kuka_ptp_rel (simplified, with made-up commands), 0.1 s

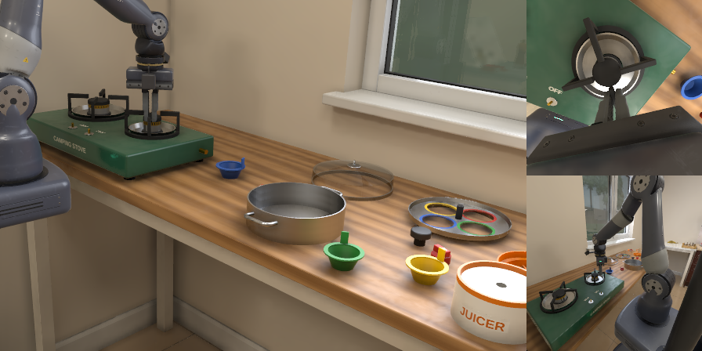R joints -2 22 103 0 55 -50, 425 11 973, 0 0 -100, 78 -62 0, 8. Torso joints 508. Base. Camera -388 -1279 1350, 65 69 -33, 74 -67 5

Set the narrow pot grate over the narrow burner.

GRIP(20.9)
